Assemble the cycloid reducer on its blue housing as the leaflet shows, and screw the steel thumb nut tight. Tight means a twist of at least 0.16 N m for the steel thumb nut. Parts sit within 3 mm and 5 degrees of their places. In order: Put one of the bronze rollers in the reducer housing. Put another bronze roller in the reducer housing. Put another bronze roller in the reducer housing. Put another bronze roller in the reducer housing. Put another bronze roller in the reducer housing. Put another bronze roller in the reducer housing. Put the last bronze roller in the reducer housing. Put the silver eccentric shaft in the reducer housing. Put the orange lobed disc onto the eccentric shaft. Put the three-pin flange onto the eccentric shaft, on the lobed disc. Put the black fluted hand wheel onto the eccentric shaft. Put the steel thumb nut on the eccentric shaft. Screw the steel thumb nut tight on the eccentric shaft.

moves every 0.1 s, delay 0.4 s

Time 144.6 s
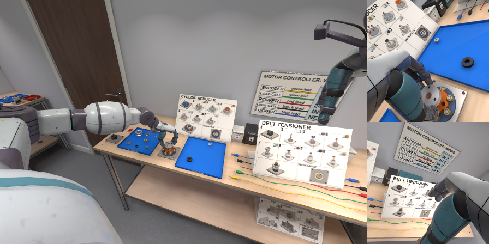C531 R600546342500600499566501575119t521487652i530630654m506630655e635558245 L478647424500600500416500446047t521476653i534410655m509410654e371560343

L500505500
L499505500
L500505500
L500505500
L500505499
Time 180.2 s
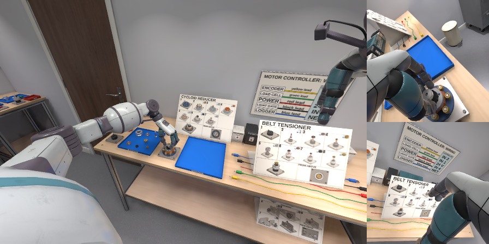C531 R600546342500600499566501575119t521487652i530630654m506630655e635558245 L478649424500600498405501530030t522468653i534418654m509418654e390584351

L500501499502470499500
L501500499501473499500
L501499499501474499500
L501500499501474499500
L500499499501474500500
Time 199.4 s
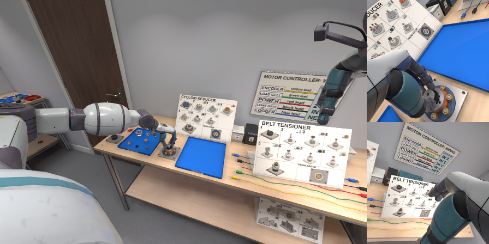C531 R600547342500600499566501575119t521487652i530630654m506630655e635558245 L478649424501600502416502446017t522461653i535424655m509424655e370557343

L500500500499539500500
L499500500499546500500
L500501501500552501500t502490497e553541524
L500501501500555501500
L501500500500555502500
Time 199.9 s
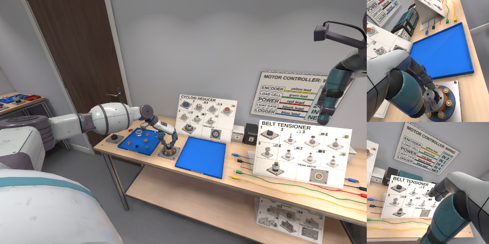C531 R600547342500600499566501575119t521487652i530630654m506630655e635558245 L478649424503600500400503497017t522461653i535424655m509424655e375569345

L500500500499548503500
L500500500500539503500
L499500500500524503500
L499500500500511502500
hold
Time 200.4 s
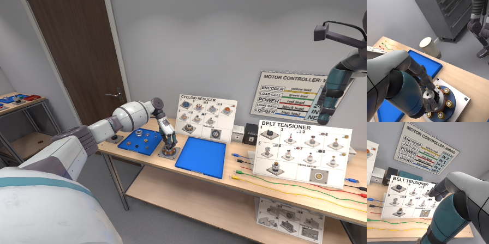C531 R600547342500600499566501575119t521487652i530630654m506630655e635558245 L478648424504600498436504576017t522461653i534425655m509425655e400588355

L498500500
hold
L498500500500499501500t500493499i499504499m500503499
L499500500500497501500t500499500i500501500m500501500
L499500500501491501500t500501500i500499500m500499500
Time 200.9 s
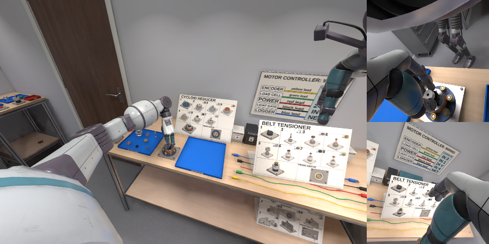C531 R600546342500600499566501575119t521487652i530630654m506630655e635558245 L478648425502600497461504592017t523462653i534425655m509425655e413589361

L498500500501481500500e478496493
L498500500500469500500t500501500i500499500m500499500
L498500500500456500500i500499500m500499500
L498500499500448499500t500504500i500496500m500496500
L498499499501445499500t500507500i500490499m500491499e435472471
L498499499501445498500i499491499m500490499
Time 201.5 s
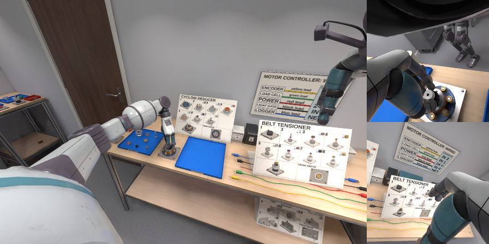C531 R600547342500600499566501575119t521487652i530630654m506630655e635558245 L478648425501600498450503586020t522464654i535423655m509424655e409589359

L500499499501451498500t499503500i499495500m500492499
L501499499501459497500m500498500
L501499499501463498500i500501500m500502500
L501500499501466498500
L501499499501470498500
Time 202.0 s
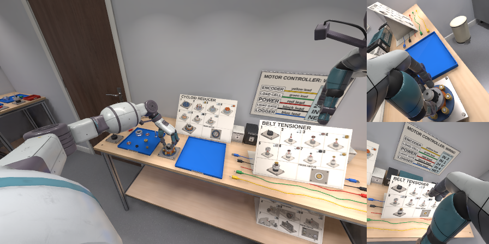C531 R600546342500600499566501575119t521487652i530630654m506630655e635558245 L477649424500600499402500519034t522469654i534415655m509415654e383579348

L501500498501473499500
L501499499501474499500
L501500498501475499500
L501500499501474499500
L501500499501473500500
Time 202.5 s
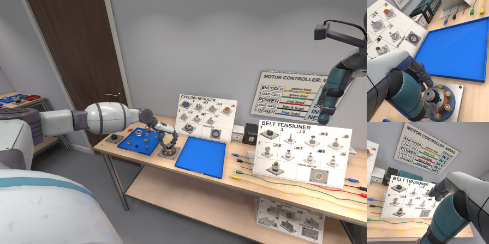C531 R600546342500600499566501575119t521487652i530630654m506630655e635558245 L477649424501600500412501453035t521470654i534415655m509414654e371558343

L501499500501472500500
L502499500501472500500
L502500499501467500500
L502500499500458501500
L502499500500451501500
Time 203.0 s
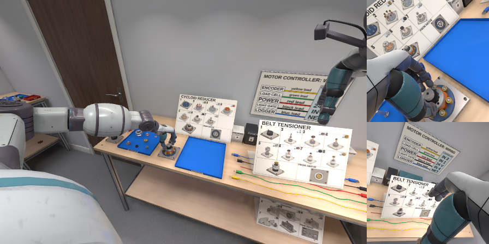C531 R600546342500600499566501575119t521487652i530630654m506630655e635558245 L477649423501600501438502422035t521470654i534415655m509414654e370555342

L502500500501448501500
L502500500501448502500
L503500499500454502500
L503500499500463502500
L502501499500477502500
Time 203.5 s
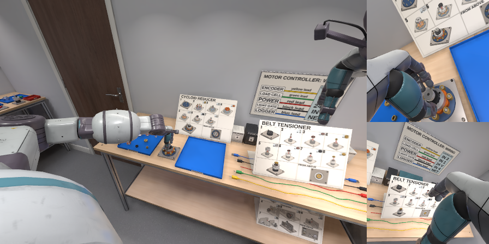C531 R600546342500600499566501575119t521487652i530630654m506630655e635558245 L478648424501600502498502400035t521470654i534415655m509414654e375571344

hold
hold
hold
hold
L500500500t500496499i500503500m500503500
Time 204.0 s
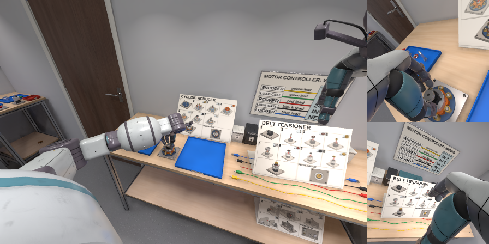C531 R600546342500600499566501575119t521487652i530630654m506630655e634557245 L478648424499600503564503423035t521470654i534415655m509414654e394597347

Lt500494499i500505500m500504500
Lt500494500m500504500
Li500505500m500504500
Lt500497500i500505500m500504500
Lt500496500i500505500m500504500
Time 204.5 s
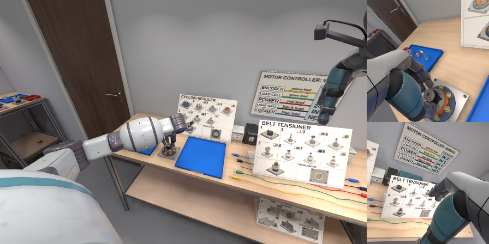C531 R600546342500600499566501575119t521487652i530630654m506630655e635558245 L478648424498600502564503423032t521468653i534416655m509416654e394597348

Lt500495500i500505500m500504500
Lt500501500i499500500m500504500
L500500500500506500500m500505500
L500501500500518500500t500495499i499504499m500501500e480480497
L499501500500532500500t501490498i500506499m500502499
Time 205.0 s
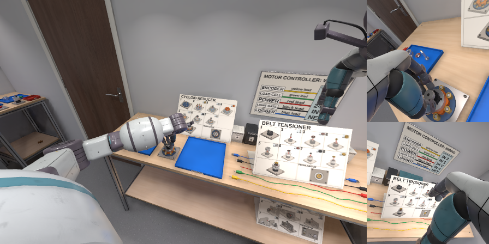C531 R600546342500600499566501575119t521487652i530630654m506630655e635558245 L478648424498600502564503423020t521463653i534422655m509422654e394597348

L499500500500543500500i500507498m500502498
L499500499500550499500t501489497m500503498
L499499500500553499500t501489497
L499499500499552498500t501489497i498507498m499504498
L499499500499545498500
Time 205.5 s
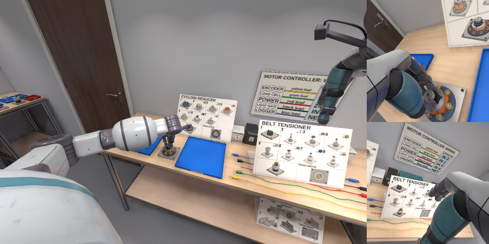C531 R600546342500600499566501575119t521487652i530630654m506630655e635558245 L478648424498600503538503408018t521462653i534423655m509424655e387590347

L499499500499536498500
L499499500500530498500
L499499501500528498500
L499499501500527499500
L499499501499526499500
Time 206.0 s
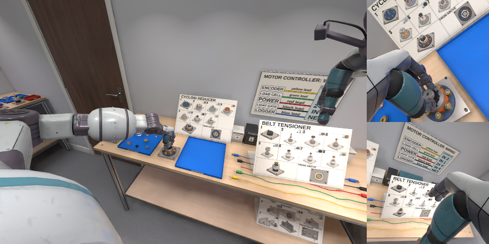C531 R600546342500600499566501575119t521487652i530630654m506630655e635558245 L478649423499600502457502410017t521460653i534423655m508424654e371562343

L500499501499525499500
L500499501499525499500e504510502
L500499501500525500500
L500499501500528500500
L500500500499532500500e514529507
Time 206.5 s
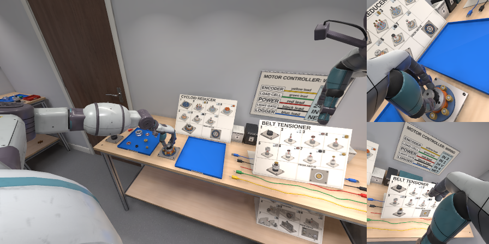C531 R600546342500600499566501575119t521487652i530630654m506630655e635558245 L477649423501600502418502443017t521460653i534423655m508424654e370557342

L500500501499536500500
L500500501499540500500
L500500501499546500500
L501500501499552501500
L501500501500556501500e563532530
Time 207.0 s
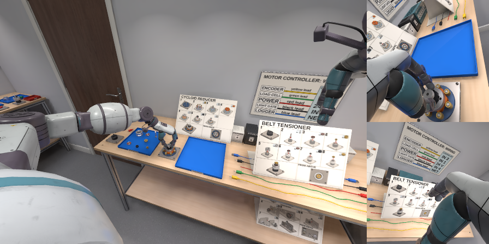C531 R600547342500600499566501575119t521487652i530630654m506630655e635558245 L478649424502600501401502485017t521460653i534423655m508424654e374566344

L501500501500556502500
L501499500500549503500
L501499500500538503500
L500499500500522503500t500490497m501503499
hold
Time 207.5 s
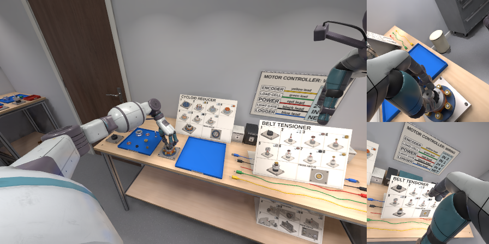C531 R600546342500600499566501575119t521487652i530630654m506630655e635558245 L478649424504600499424504565017t521460653i534423655m508424654e395585353

L500500500500501502500
Lt500493498i499506498m500501500
hold
L499499500500499501500t500496499i500503499m500501500
L499499500500497500500t500499500i500500501m500501500
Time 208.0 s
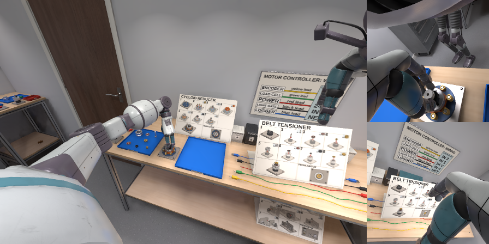C531 R600546342500600499566501575119t521487652i530630654m506630655e635558245 L478648425502600497461503592017t521461653i534423655m509424654e412588361

L499500500500490500500t500501500i500499500m500500499
L499500500500479500500m500499500
L499501499500466500500i499499499e463494485
L498500499500453500500t500501500m500499500
L498499499500446499500t500505500i500494500m500495500
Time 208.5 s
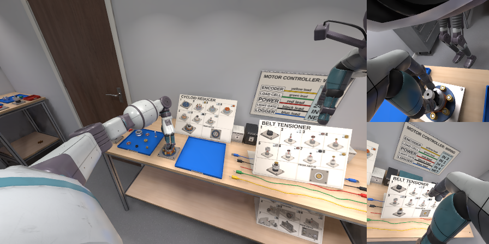C531 R600546342500600499566501575119t521487652i530630654m506630655e635558245 L478648425501600497458503591019t521462653i534422656m509423654e412588361

L498499499501444498500t501507500i500492500m500491500
L499499499501446498500t501505500m500491500e442456474
L500499498501453498500i500498500m500496500
L500499498501460498500
L501500498501464498500m500502500
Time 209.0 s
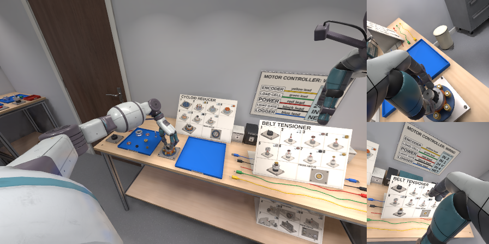C531 R600546342500600499566501575119t521487652i530630654m506630655e635558245 L478649424500600498409501541026t521465653i534418655m509420654e394584353

L500500499501468498500
L500500499501472498500
L500500499501474499500
L501500499501475499500
L501500499501475500500
